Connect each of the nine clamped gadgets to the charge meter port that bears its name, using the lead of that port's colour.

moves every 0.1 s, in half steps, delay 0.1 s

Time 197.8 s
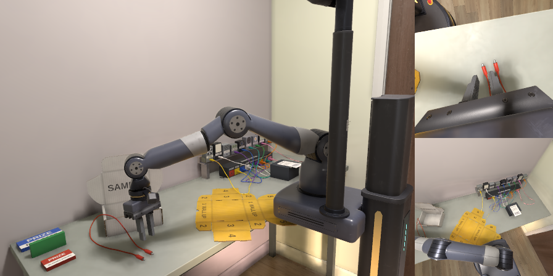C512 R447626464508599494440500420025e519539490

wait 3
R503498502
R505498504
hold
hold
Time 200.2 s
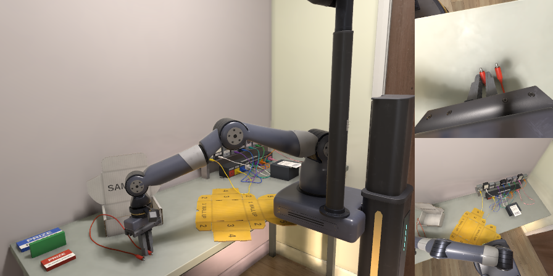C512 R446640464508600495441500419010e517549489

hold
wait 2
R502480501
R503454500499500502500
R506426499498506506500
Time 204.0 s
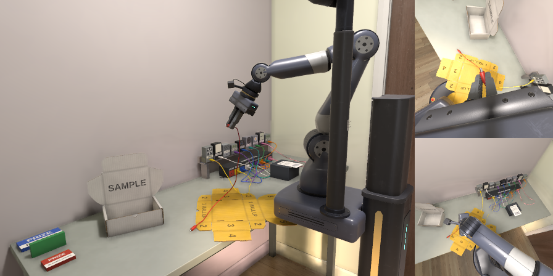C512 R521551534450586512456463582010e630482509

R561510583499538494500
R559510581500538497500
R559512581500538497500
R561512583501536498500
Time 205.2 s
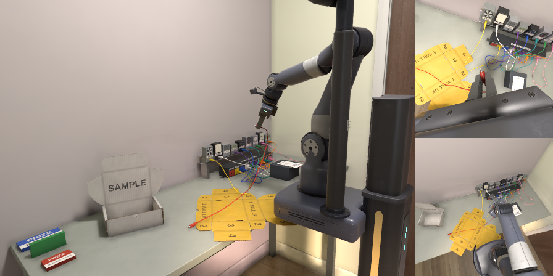C512 R557565589474588540535470589010e610479501

R489576582486526505500
R478580576483522502500
R471582569482520501500
R467584565483518502500
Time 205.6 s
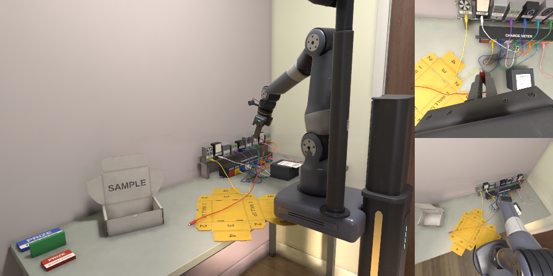C512 R555579604478591535551480584010e599477521

R466586562482518504500
R466586559482518501500
R467588558483516500500
R469590552484514498500
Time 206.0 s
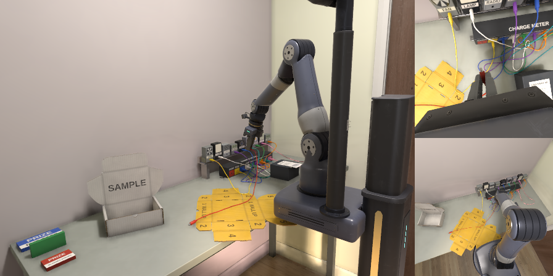C512 R548597617481595525563492578010e587484546

R473592547484512498500
R477596538486508495500
R480600530488506493500
R478590523490502493500
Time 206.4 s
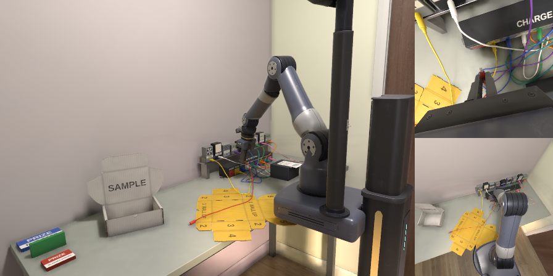C512 R542618627486598515569499572010e576498567

R475576524495500494500
R476550522498500496500
R480526520
R489508512500500500500
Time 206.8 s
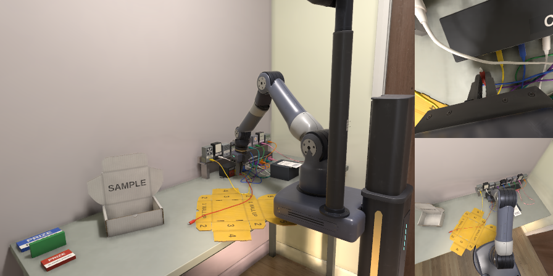C512 R536635634491599509570500571010e567513579

R498500503
hold
hold
hold
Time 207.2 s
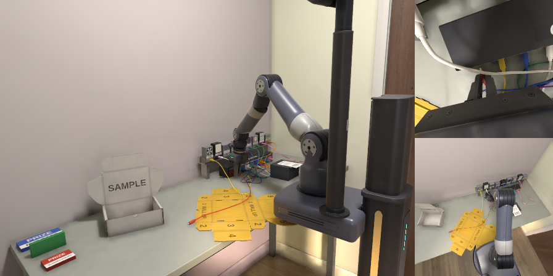C512 R535636635491599509570500571010e567514580

hold
hold
R500498497
hold
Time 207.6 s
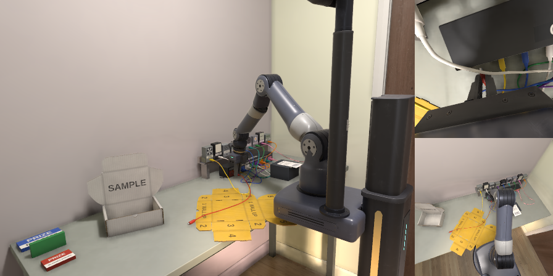C512 R535636635491599509570500571010e567514580

hold
hold
R498498503
R492498507
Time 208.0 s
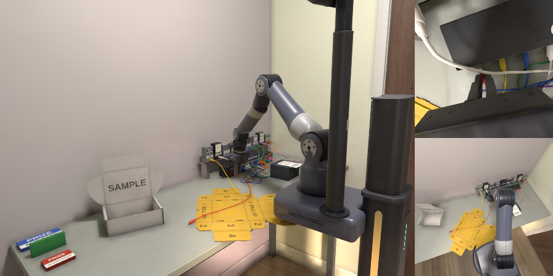C512 R535636634491599509570500571010e567514580

R492498507
R492498507
R491500508
R491500508
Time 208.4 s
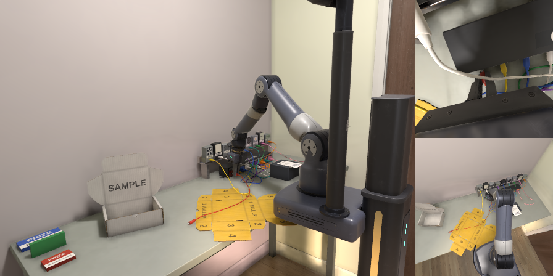C512 R533636636491599509570500571010e566515580

R490498510
R485496514
R481496518
R480498520
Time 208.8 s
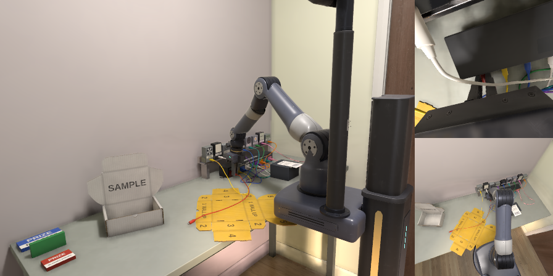C512 R532636637492599508570500571010e565517581

R480498520
R484498518
hold
hold
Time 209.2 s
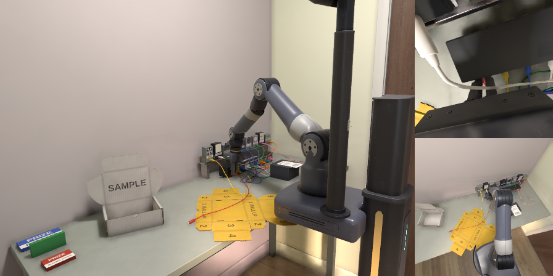C512 R531636638493599507570500571010e565518582

R485498516
R486500515
R495500506
R504500498
R505500496
hold
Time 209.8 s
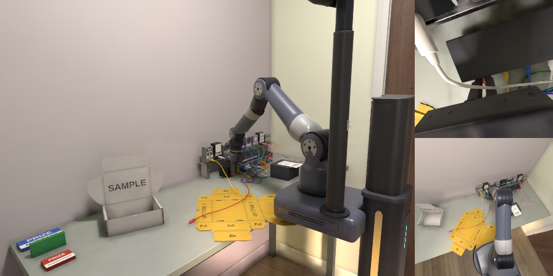C512 R531636638491599509570500571010e565517581

hold
R505498496500500500515
hold
R504498498
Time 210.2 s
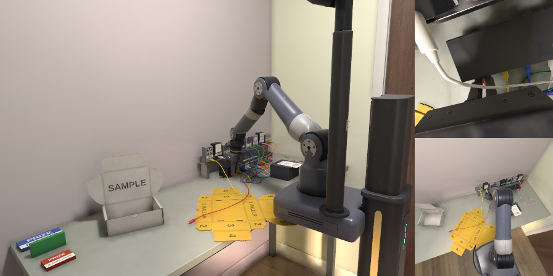C512 R531636638491599509570500571013e565517581

hold
R502488497
R506466492
R508442486500494500500
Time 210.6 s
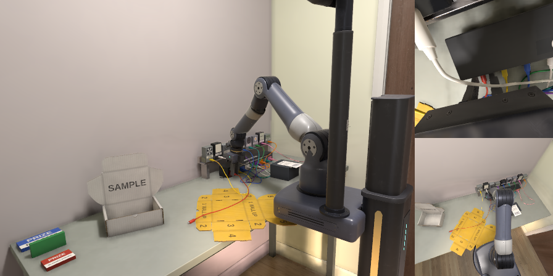C512 R532635638491599509570500571025e566516580

R508426476500486500500
R498428456502478501500
R482440430502472501500
R471458411500468500500
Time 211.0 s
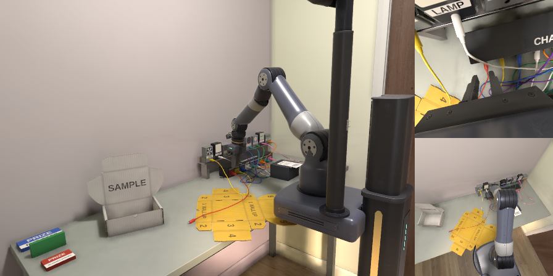C512 R533621632489599509563500578025e569505573

R463478403499466502500
R457494401499466502500
R455498399499464502500
R457500401502462501500
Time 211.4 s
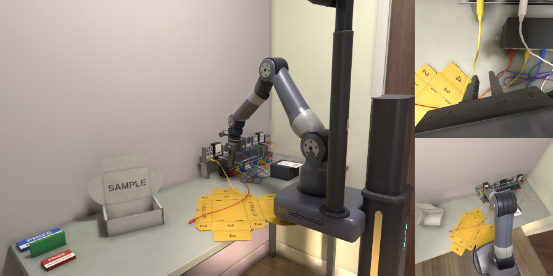C512 R523616609487599506539500592025e567496558

R459500405500462503500
R459498407499464502500
R459498407499464502500
R459498407499462502500
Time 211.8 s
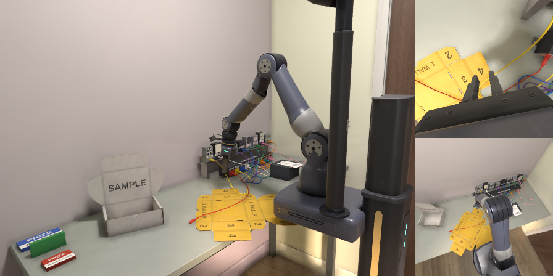C512 R515616591485599503515500599025e564494551

R461498409499462502500
R462500410499464502500
R461500409499464502500
R461498409499464502500
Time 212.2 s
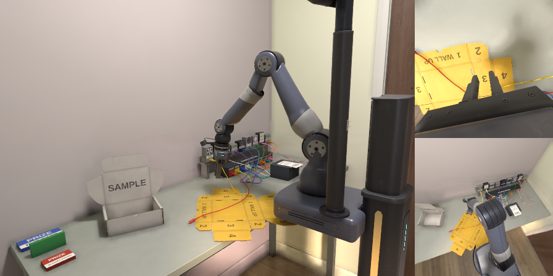C512 R506616571484599498487500599025e560492543

R460498406498462503500
R460498403498462503500
R459498405499464502500
R458498402499464502500
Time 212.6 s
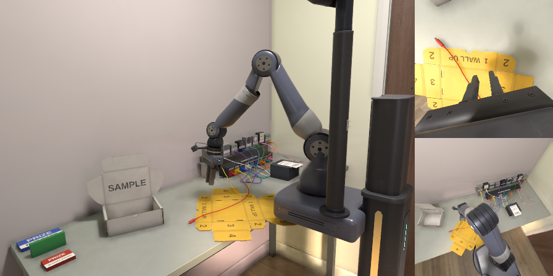C512 R495616548484598492456500590025e554493532

R458500402499464502500
R458504402498466503500
R458508402498468503500
R464518414499472502500
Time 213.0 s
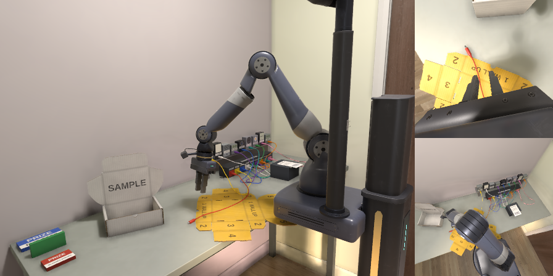C512 R487616529485598488437500577025e550494525

R473532435499478502500
R482538457499484502500
R492536477
R497522490499496502500
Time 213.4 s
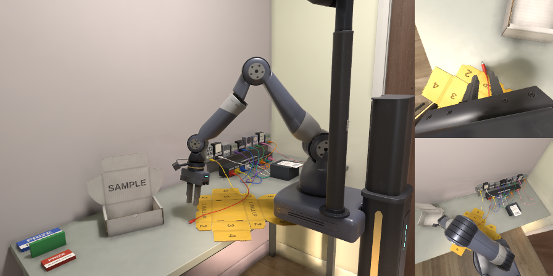C512 R480623513487598486424500565025e541501518

R500508497
R503500500500500500500
hold
hold
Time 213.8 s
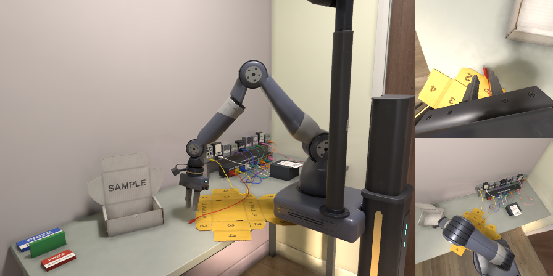C512 R480626512487598485423500564025e540502518

R496520502500500500497
R490540503
R492552501
R497550500
